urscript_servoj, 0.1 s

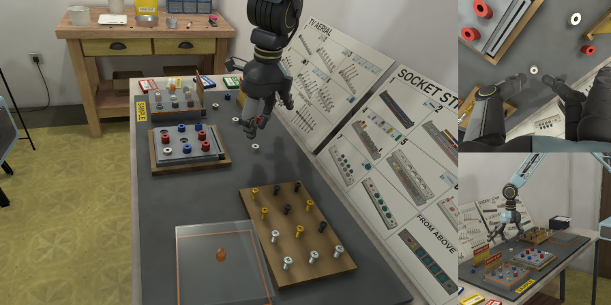R joints -22 41 12 102 -11 36 -5, 645 356 93, 2 4 -100, 70 71 4, 29, tips 0 -27 176, 30 122 160, 0 25 178, -30 125 157. Torso joints 566. Camera 434 -233 483, 19 77 -61, 98 -18 7
servoj([-0.3865, 0.7158, 0.2041, 1.7775, -0.1952, 0.6271, -0.0943])
rq_move(207)
set_thumb([0.000, -0.027, 0.176])
set_index([0.030, 0.122, 0.160])
set_middle([0.000, 0.025, 0.178])
set_ring([-0.030, 0.125, 0.157])
set_torso([0.566])

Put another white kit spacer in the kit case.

servoj([-0.3911, 0.7381, 0.1946, 1.7777, -0.2025, 0.5973, -0.0889])
set_index([0.030, 0.126, 0.156])
set_ring([-0.030, 0.126, 0.156])
